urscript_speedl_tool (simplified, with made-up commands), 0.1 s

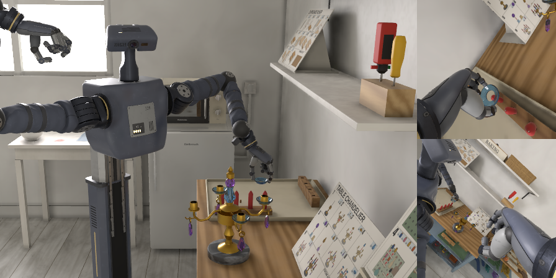R -426 140 1343, 32 94 10, 90 -34 27, 13, tips 18 27 107, 18 67 108, 6 43 74, -10 40 66, -22 39 60. L 226 663 1825, -1 100 1, -90 -1 43, 35, tips 15 -12 124, 15 -80 125, 7 -44 70, -10 -41 62, -21 -40 56. Base. Camera 829, 0 26 97, 100 -1 0

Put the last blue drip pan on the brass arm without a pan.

right: speedl(in_tool([0.000, 0.000, 0.000, 0.00, 0.00, 0.00]), a=5)
right: rq_move(220)
right: set_thumb([0.000, 0.000, 0.000])
right: set_index([0.000, 0.000, 0.000])
right: set_middle([0.000, 0.000, 0.000])
right: set_ring([0.000, 0.000, 0.000])
right: set_little([0.000, 0.000, 0.000])
left: speedl(in_tool([0.206, 0.013, -0.087, 0.07, -0.01, 1.09]), a=5)
left: rq_move(203)
left: set_thumb([0.000, 0.015, 0.004])
left: set_index([0.000, 0.000, 0.000])
left: set_middle([0.000, 0.000, 0.000])
left: set_ring([0.000, 0.000, 0.000])
left: set_little([0.000, 0.000, 0.000])
set_base([0.000, 0.000, 0.00])
